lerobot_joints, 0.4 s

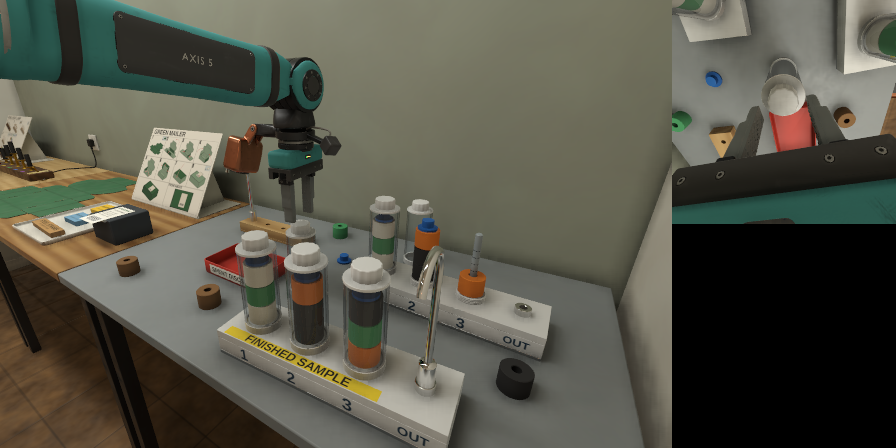R joints 10 -5 103 0 82 -99, 595 -98 182, 0 0 -100, -100 2 0, 52. Camera 83 -430 396, 83 41 -37, 44 -90 -1
{"j1.pos": 10.4, "j2.pos": -5.2, "j3.pos": 102.9, "j4.pos": 0.0, "j5.pos": 82.1, "j6.pos": -99.2, "grip.pos": 47}

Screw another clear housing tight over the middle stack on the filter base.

{"j1.pos": 10.4, "j2.pos": -5.0, "j3.pos": 104.7, "j4.pos": 0.0, "j5.pos": 80.1, "j6.pos": -99.2, "grip.pos": 47}
